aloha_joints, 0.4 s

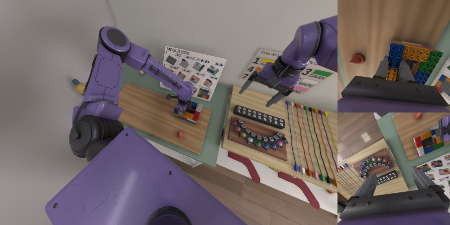R joints 135 10 49 77 114 93 -163, 537 -56 355, 0 0 -100, 0 100 0, 94. L joints 114 41 39 111 -67 -61 0, 450 207 79, 0 0 -100, 97 25 0, 31. Torso joints 762. Base. Head 38 59. Camera 103 41 704, 40 31 -86, 61 -79 0
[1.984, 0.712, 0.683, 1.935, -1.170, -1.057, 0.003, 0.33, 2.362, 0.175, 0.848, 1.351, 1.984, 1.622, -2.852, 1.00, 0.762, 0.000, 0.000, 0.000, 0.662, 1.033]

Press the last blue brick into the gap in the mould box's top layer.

[1.934, 0.704, 0.679, 1.905, -1.211, -1.005, -0.013, 0.22, 2.354, 0.168, 0.847, 1.337, 1.984, 1.628, -2.859, 1.00, 0.762, 0.000, 0.000, 0.000, 0.662, 1.033]
